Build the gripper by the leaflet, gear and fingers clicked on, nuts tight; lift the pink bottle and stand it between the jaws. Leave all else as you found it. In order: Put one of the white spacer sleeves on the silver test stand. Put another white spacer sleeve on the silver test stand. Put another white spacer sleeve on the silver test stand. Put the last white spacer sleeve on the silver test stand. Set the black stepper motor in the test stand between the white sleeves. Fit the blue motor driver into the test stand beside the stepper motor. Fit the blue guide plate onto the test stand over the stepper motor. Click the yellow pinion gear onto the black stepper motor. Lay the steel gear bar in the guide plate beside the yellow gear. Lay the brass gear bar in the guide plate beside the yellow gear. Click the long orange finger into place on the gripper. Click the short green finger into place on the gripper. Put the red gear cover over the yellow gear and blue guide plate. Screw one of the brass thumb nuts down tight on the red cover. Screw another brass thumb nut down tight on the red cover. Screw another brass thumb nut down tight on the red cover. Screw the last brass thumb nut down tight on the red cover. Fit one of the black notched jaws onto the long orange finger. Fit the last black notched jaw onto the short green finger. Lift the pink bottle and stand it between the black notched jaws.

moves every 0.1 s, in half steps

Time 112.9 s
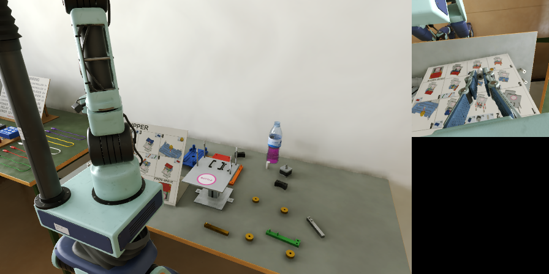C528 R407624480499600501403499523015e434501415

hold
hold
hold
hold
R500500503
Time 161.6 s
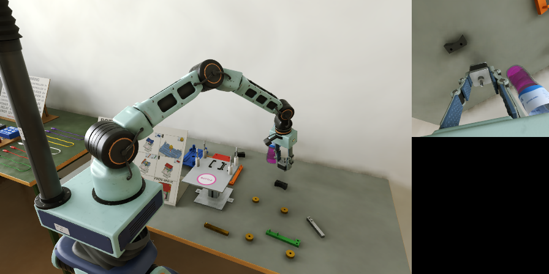C528 R585665507519596519431500572041e499561468

R442408443498490501500
R441408442498488501500
R439408443498486501500
R437410444498484501500
R434410446497484502500
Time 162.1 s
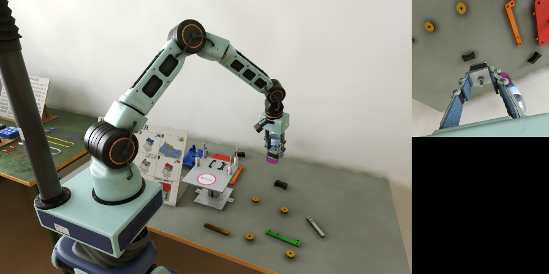C528 R568641492518596521423500563041e485531457

R427416449497486502500
R420420454498486501500
R412428460498484501500
R405434465500484503500
R395446474500486503500
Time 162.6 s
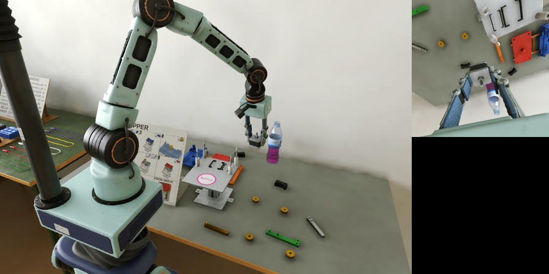C528 R545622481514596523415500552041e466511441

R387458483498486501500
R383472491498486501500
R383488495500486503500
R393520496500488503500
R412552497498492501500
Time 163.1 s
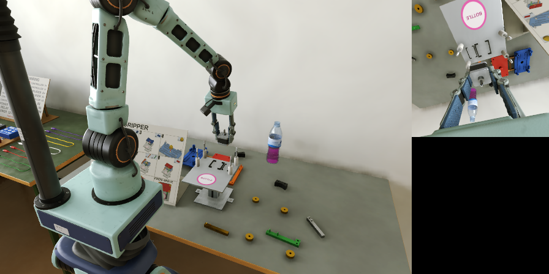C528 R515621479512596524409500542041e448502423

R448582500498494501500
R483592500
R500580497
R502554496
R500524497
